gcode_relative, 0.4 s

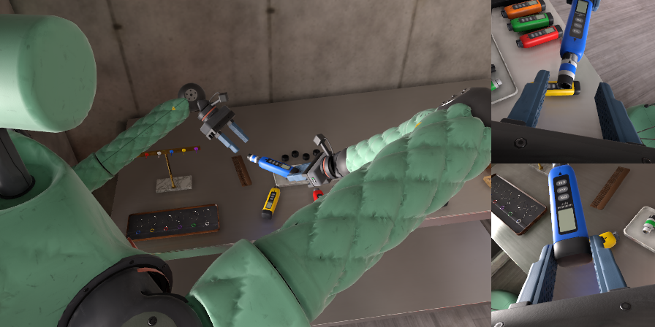R 752 161 209, -19 81 -56, 97 23 0, 34. L 700 348 253, 21 -77 -60, -96 -26 0, 48. Camera 29 -465 1085, 49 58 -66, 73 -68 -6

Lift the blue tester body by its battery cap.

T1 G91 G1 X-0.6 Y0.8 Z2.9 A0.1 B0.0 C0.9 S0.0
T2 G91 G1 X1.1 Y-3.4 Z-4.0 A-0.1 B0.1 C-0.2 S48.4
